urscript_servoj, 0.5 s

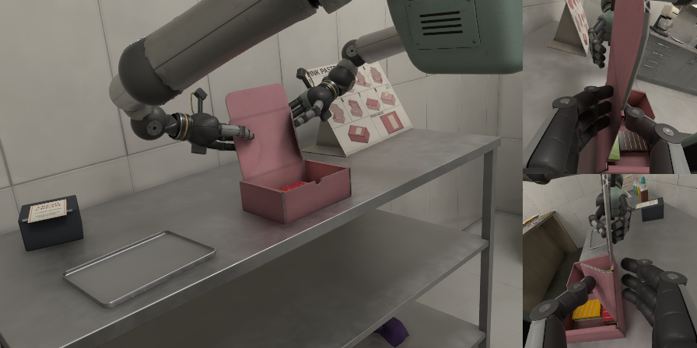R joints 63 39 -78 69 -49 49 133, 589 -73 971, -10 94 -33, 97 2 -24, 33, tips 0 -27 145, 23 23 146, 0 23 147, -23 23 147. L joints 60 34 -67 59 -66 46 121, 594 75 968, -12 -94 -33, -96 3 26, 4, tips 0 17 143, 23 -4 145, 0 -4 146, -23 -5 145. Torso joints 792. Base. Camera -317 743 1214, 76 -59 -29, -63 -77 -10
servoj([1.1076, 0.6890, -1.3636, 1.2036, -0.8471, 0.8602, 2.3277]) # right
rq_move(189) # right
set_thumb([0.000, -0.027, 0.145]) # right
set_index([0.023, 0.023, 0.146]) # right
set_middle([0.000, 0.023, 0.147]) # right
set_ring([-0.023, 0.023, 0.147]) # right
servoj([1.0533, 0.5896, -1.1649, 1.0316, -1.1582, 0.7968, 2.1077]) # left
rq_move(248) # left
set_thumb([0.000, 0.017, 0.143]) # left
set_index([0.023, -0.004, 0.145]) # left
set_middle([0.000, -0.004, 0.146]) # left
set_ring([-0.023, -0.005, 0.145]) # left
set_torso([0.792])
set_base([0.000, 0.000, 0.0000])

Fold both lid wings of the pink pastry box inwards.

servoj([1.0925, 0.6527, -1.3445, 1.2030, -0.8336, 0.8217, 2.3447]) # right
rq_move(202) # right
set_thumb([0.000, -0.029, 0.145]) # right
set_index([0.023, 0.015, 0.146]) # right
set_middle([0.000, 0.014, 0.147]) # right
set_ring([-0.023, 0.014, 0.147]) # right
servoj([1.0525, 0.5887, -1.1627, 1.0341, -1.1579, 0.7942, 2.1113]) # left
rq_move(255) # left
set_thumb([0.000, 0.007, 0.139]) # left
set_index([0.023, 0.000, 0.143]) # left
set_middle([0.000, 0.003, 0.143]) # left
set_ring([-0.023, 0.002, 0.142]) # left
set_base([0.000, 0.000, -0.0004])
